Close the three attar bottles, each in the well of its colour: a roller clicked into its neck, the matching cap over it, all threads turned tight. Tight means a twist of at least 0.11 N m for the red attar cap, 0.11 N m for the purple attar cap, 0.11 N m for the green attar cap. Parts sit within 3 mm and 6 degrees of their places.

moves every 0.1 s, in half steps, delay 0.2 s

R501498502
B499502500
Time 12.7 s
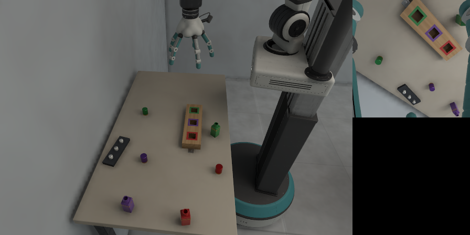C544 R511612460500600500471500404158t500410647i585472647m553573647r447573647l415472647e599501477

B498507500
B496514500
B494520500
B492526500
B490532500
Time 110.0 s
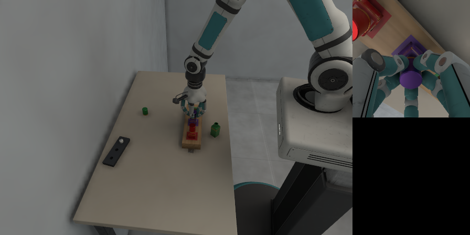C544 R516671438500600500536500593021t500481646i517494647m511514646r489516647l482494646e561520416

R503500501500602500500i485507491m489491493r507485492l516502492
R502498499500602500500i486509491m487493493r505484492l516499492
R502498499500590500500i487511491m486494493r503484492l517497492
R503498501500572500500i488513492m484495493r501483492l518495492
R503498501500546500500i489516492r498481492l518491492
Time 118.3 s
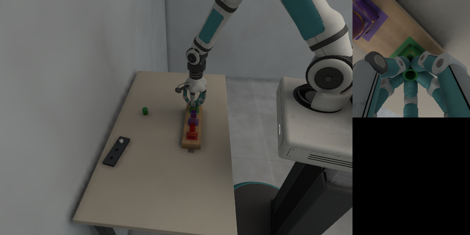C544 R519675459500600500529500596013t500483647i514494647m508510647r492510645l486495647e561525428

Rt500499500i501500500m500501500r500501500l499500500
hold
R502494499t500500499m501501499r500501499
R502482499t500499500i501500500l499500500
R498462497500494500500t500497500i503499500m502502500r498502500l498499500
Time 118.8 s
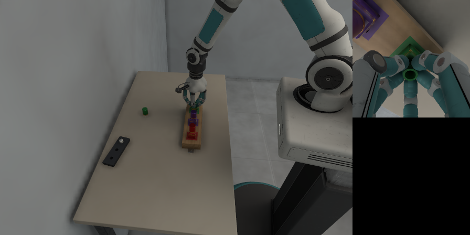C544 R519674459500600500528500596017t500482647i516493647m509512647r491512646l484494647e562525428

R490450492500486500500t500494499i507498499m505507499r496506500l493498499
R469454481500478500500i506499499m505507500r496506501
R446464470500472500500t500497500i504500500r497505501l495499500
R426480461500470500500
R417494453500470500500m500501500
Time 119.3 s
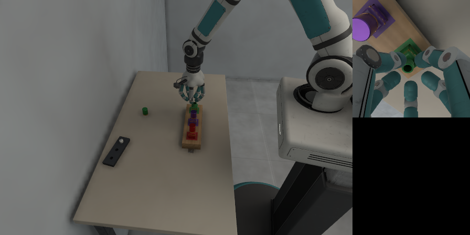C544 R512664455500600500512500599030t500476646i522492646m514519646r487517646l478492646e564520421

R413506451500470500500
R414512452498470501500r500501500
R417516453498470501500
R417518453498470501500
R414518452498470501500
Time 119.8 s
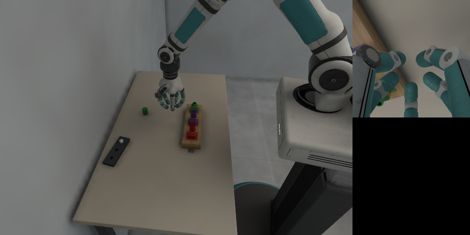C544 R490665443501600500486500599032t500475647i523492647m514519646r486519646l477492647e554526417

R414518452501472502500
R415518451501472502500
R417518453498470501500
R415520454498470501500
R416522456499470503500
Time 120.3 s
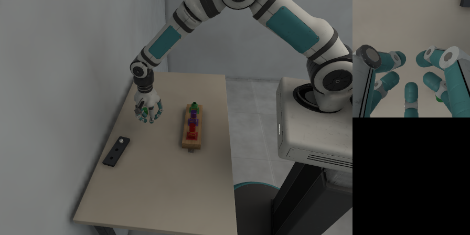C544 R463671428501600500456500590032t500475647i523492647m514520646r486519646l477492647e537542410

R420524455499470503500
R424524458499470503500
R436524465500470500500
R453524473500472500500
R472522485499478503500
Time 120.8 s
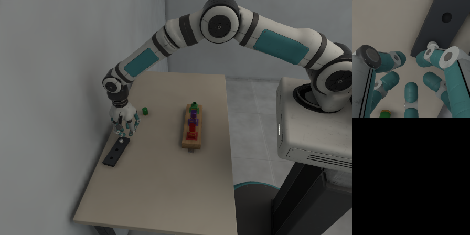C544 R441678416501600500432501573032t500475647i523492647m514520646r486519646l477492647e526562404

R489516493499484503500
hold
R501498502
R501498502500498500500
hold
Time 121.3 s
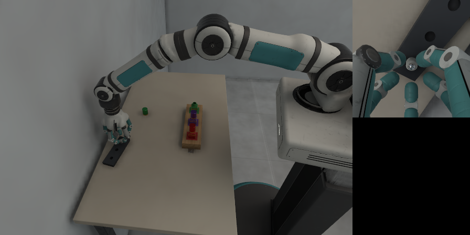C544 R436682414500600500423500564032t500475647i523492647m514520646r486519646l477492647e524569403

hold
R506508501t500503499i498501500m500499500r501499500l502501500
R504518500t500506499i495502500m498496500r502496500l505502500
R503522501
R503520501t500504500i495502500m497496500r503496500l505502500
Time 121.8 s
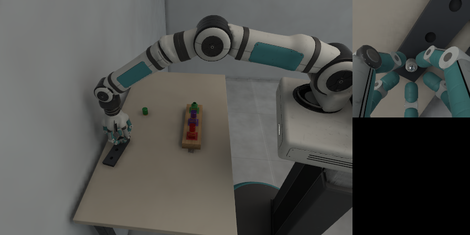C544 R436684414501600500423500563030t500477647i522493647m514519646r487519646l478493647e524570403

Rt500504501i495502500m497496500r503496500l505502500
R503500501t500504501i495502500m497496500r503496500l505502500
Rt500505500i495502500m497496500r503496500l506502500
Rt500506500i494502500m497496500r503496500l506502500
Ri499500500m499500500r501500500l501500500
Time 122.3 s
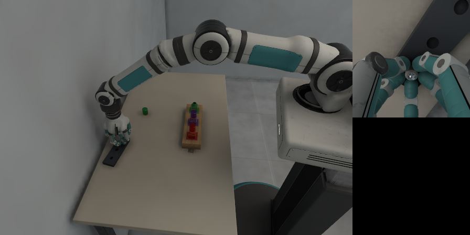C544 R436687413501600500423500563015t500485647i514496647m510513647r491513647l486496647e524573403

Rt500510494i485505490m491489491r509488491l515504490
Rt500518486i473509479m484478480r516477480l527508479
Rt500525480i465511469m479471471r521470470l535511469
R503488501t500524482i467511471m481472473r521472472l533511471
R507478503
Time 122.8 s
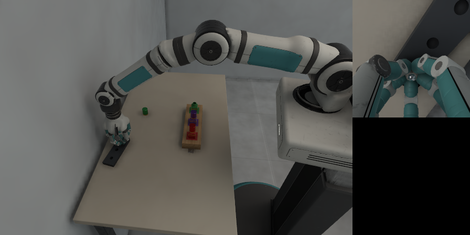C544 R436688413501600500423500563010t500488646i512496646m507512646r492511646l488496646e524573403

R519468512498494501500i467510472
R537460522498486501500
R562460535500476500500
R579464543500468500500
R588468547500466500500
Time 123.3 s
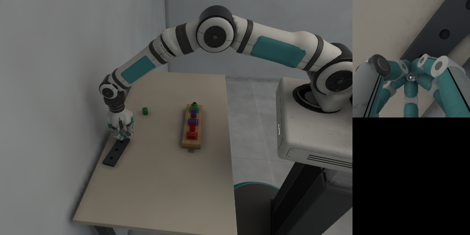C544 R444680418500600500416500555010t500488646i512496646m508512646r492511646l488496646e528559405

R592470549500468500500
R593474551502468499500
R593476551501466497500
R593476551499466498500
R593476551500468500500t500523484i467511472m482471473l532512472
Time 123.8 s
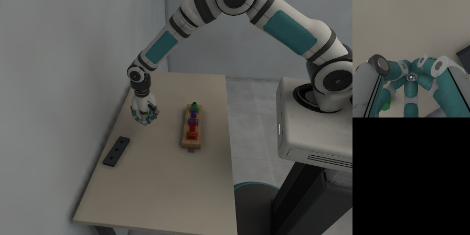C544 R466673430500600500404499528010t500488646i512496646m508512646r492511646l488496646e538542410

R593476551502468499500
R593476551501466497500
R591476552499466498500
R591478552499468498500
R592482549502468499500
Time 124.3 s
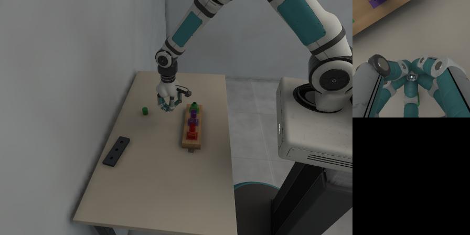C544 R494666445500600500400500493010t500488646i512496646m508512646r492511646l488497646e554525418

R589486548502466499500
R578492541500466500500
R561498533499468498500
R539506521501474497500
R521510511502482499500
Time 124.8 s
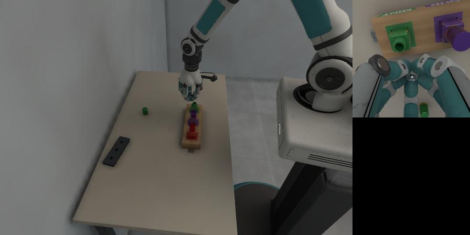C544 R516663457500600500407500462010t500488646i512496646m508512646r492511646l488497646e566519423

R509506504500490500500
hold
hold
hold
R503508501
R503516501
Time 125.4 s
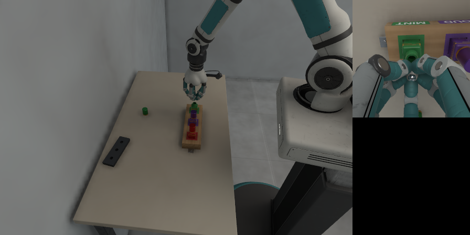C544 R519665459500600500411500454010t500488646i512496646m508512646r492511646l488497646e566519424

R503518501
R502514499
R502512499
R502512499
R503512501t500522484m483470473r522473472l532513472
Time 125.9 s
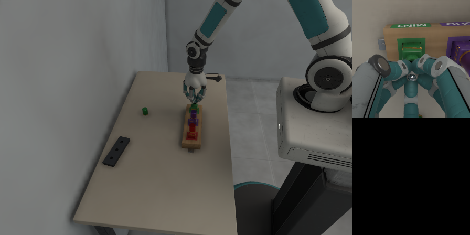C544 R519668459500600500411500454010t500488646i512496646m508512646r492511646l488497646e565521425

R503512501
R503514501
R502518499
R502524499
R502530499t500523483m480473473r520472473l533510472
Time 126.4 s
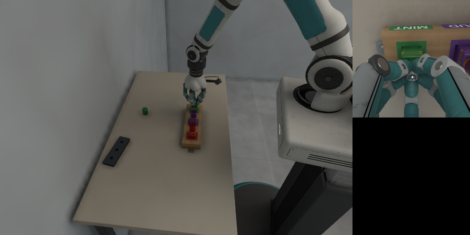C544 R519672459500600500411500454010t500488645i512496646m508511646r492511646l488497646e563523427

R502532499
R503528501
R503518501
R503506501
R502494499
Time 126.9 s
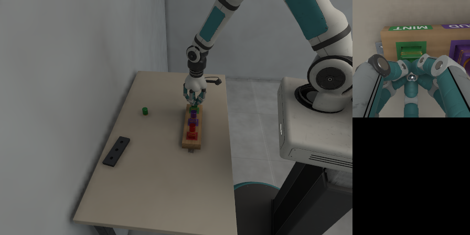C544 R519672459500600500411500454010t500489645i511496645m508512645r492511646l488497646e562524427

R502486499
hold
R503492501
R503496501
hold
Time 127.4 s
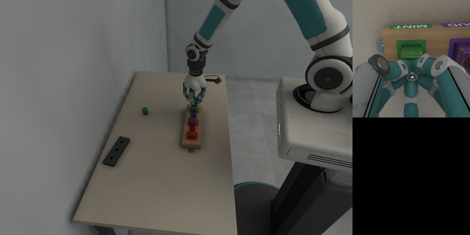C544 R519671459500600500411500454010t500488645i512496646m508512645r492511646l488497646e563522426

Rt500518488i474509481m485478482r516478481l526508481
R502504499t500506497i490503495m494492495r506492495l510503495
R502510499t500499500i499500500m500500499r500500501l500501500
Ri500500499m500500499r500501500l500500499
R503502501t500500499i500500499m500500499r500500499l500500499
Rt500500499i500500499r500500499l500500499
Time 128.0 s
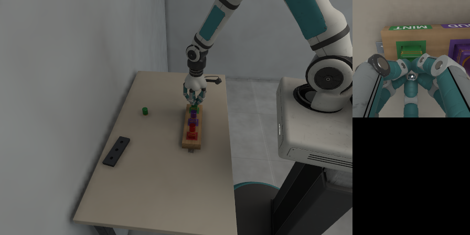C544 R519672459500600500411500454013t500487646i513495647m508513646r491512647l487496647e563523427

R503498501t500498499i502500499m501502499r499502499l498499499
R500490500t500493500i507498500m504506500r496506500l492498500
R500478500t500489501i512497500m508510501r493509500l488496500
R497462499500494500500t500488501i512496500m508510501r493510500l488496500
R488452500500486500500t500490501i510497501m507508501r494508501l490497501
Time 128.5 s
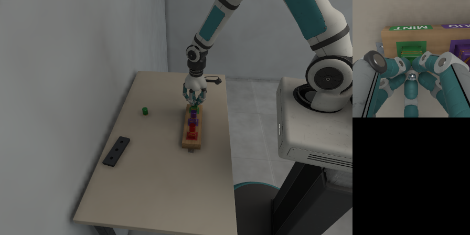C544 R519671459500600500411500454023t500481646i518494646m511517645r488516646l482494646e564522426

R464462503500476500500m503504501l494498501
R439480505500470500500t500497500m501501500
R416500505500468500500
R403512506500470500500t500499500
R401522507500470500500
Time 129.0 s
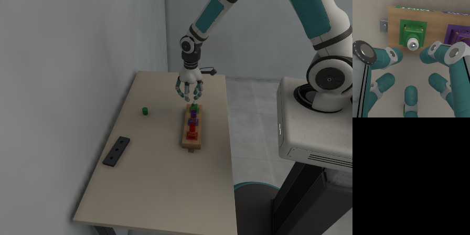C544 R508662460501600500422500438046t500469647i529491647m518525647r482525647l471491647e561523424

R403526506501468502500
R403528506499468503500
R403532506499468503500
R405536507501468502500
R410538507501470502500
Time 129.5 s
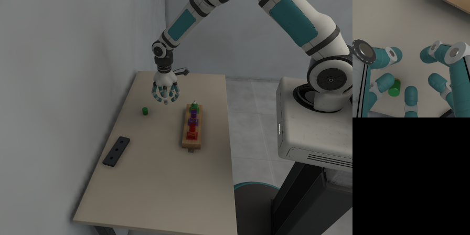C544 R483668461501600500442500419046t500469647i529491647m518525646r482525647l471491647e548536426

R425536504501470502500
R444532504501470502500
R467526504499476503500
R487518501499482503500
R498508501
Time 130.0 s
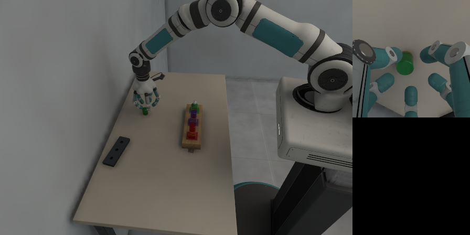C544 R460679463501600500468501405046t500469647i529491647m518525646r482525647l471491647e535558427

hold
R503498501500500500500
hold
hold
R500506500t500502500i498500500m499499500r502498500l502500500
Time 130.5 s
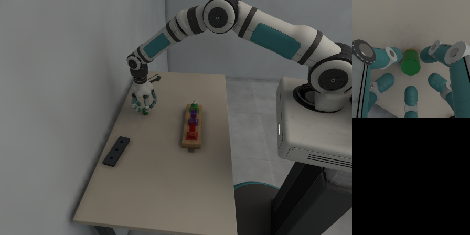C544 R458682463500600500476500403046t500469647i529491647m518525646r482525647l471491647e534561427

R500514500t500505500i495501500m498496500r504495500l505501500
R502522499t500505500i495502500l505502500
R503522501t500505500i495502500m497496500r504495500l505502500
R503516501t500505500i495502500m497496500r504495500l505502500
R503508501t500505500i495502500m497496500r504495500l505502500
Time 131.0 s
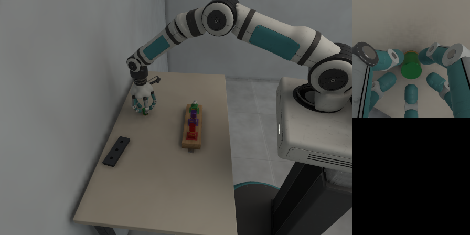C544 R457685463500600500476500403038t500473647i526491647m517522646r484522647l474491647e533564428

Rt500505500i495502500m497496500r504495500l506502500
Rt500505500i494502500m497496500r504495500l506502500
Rt500505500i494502500m497496500r501498499l506502500
R503500501t500500499i499500499m497496500l501500499
Rt500503498i494501497m498497498r504494497l505501497
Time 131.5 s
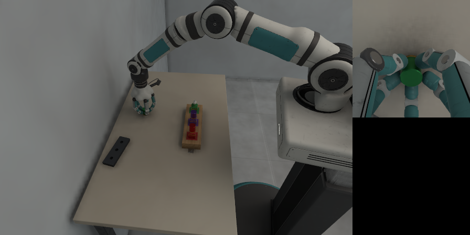C544 R457687463500600500476500403025t500480647i520494648m513517647r489516648l481494647e533565428

R502498499t500508496i489503494m495493495r508489494l511503494
R503492501500494500500t500512494i484505491m492489492r511485491l516505491
R507482500500488500500t500513494i482505490m491488492r511484490l517506490
R521470499500480500500t500512494
R538462497500474500500l516506491
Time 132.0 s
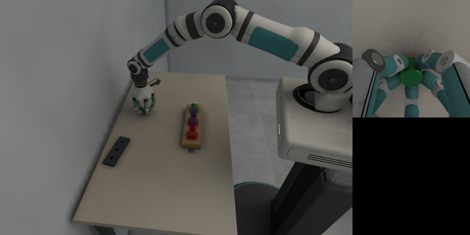C544 R458687463500600500479500402021t500481647i519495647m511515646r490515647l483494647e533565428

R559456496500472500500
R575454496500472500500
R584454495500474500500
R590456493500474500500
R593458494499472498500
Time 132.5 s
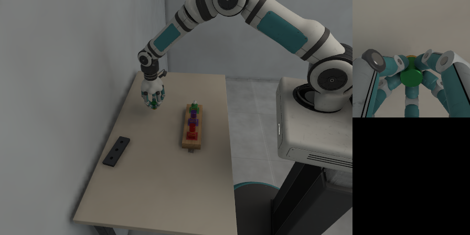C544 R474675462500600501506501400021t500481647i519495647m511515646r490515647l483494647e542544427

R591460495499472498500
R591462495499472498500
R593464494499472498500
R591466495499474498500r509484490
R586470494500474500500
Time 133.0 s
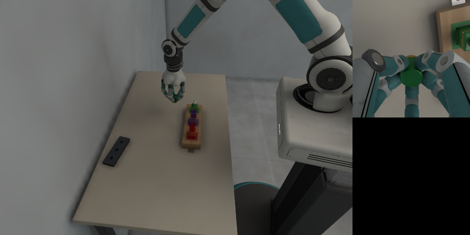C544 R497665460500600500530500405021t500481647i519495647m511515646r490515647l483494647e555529425

R574480494500472500500
R559490496499474498500
R538500497501478497500
R521508499502484499500
hold
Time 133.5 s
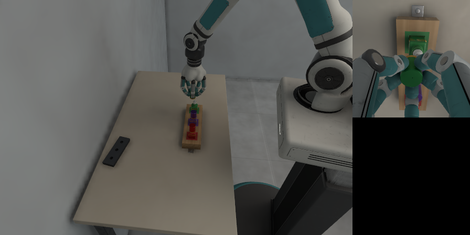C544 R517660459500600500553500415021t500481647i519495647m511515646r490515647l483494647e568517422

R504500500
hold
hold
R503506501
R502514499
R502518499
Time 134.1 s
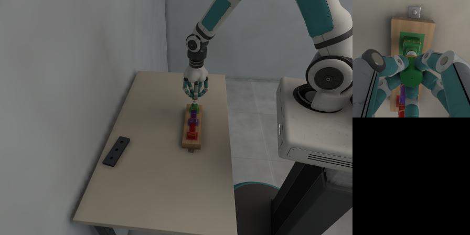C544 R519661459500600501558500418021t500481647i519495647m511515646r490515647l483494647e568517422

R502518499i482503491r508484491l516505492
R503518501
R503518501
R503518501
R503514501
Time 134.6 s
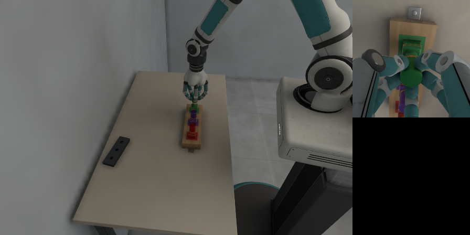C544 R519666459500600500557500418021t500481647i518494647m511515646r490515647l483494647e565520424

R502510499
R502512499500504500500
R503512498500522500500m492489493l515507491
R502508499500548500500
R503502501500574500500
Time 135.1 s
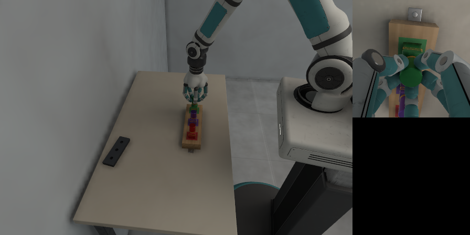C544 R519669459500600500556500417020t500481647i518494647m511514646r490514647l483494647e564521425

R503502501500592500500
R503502501500600500500
R503502501500604500500
R503502501500604500500l516505491
R503502501500602500500
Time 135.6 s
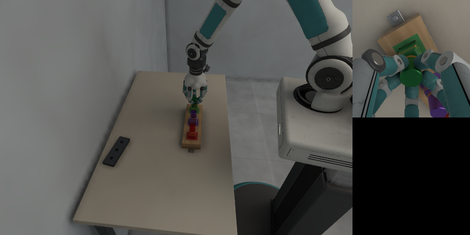C544 R518669459500600501479501402021t500481647i518494647m511514646r490515647l483495647e564522425

R503502501500602500500
R504502500500602500500
R504502500498602501500
R503502501499604503500
R503502501500604500500
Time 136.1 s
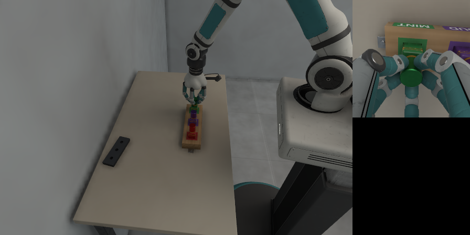C544 R518669459501600500411501453021t500481647i518494647m511514646r490515647l483494647e564522425

R502502499500602500500
R502502499500602500500
R504502500500602500500
R504502500500602500500
R502502499501604502500
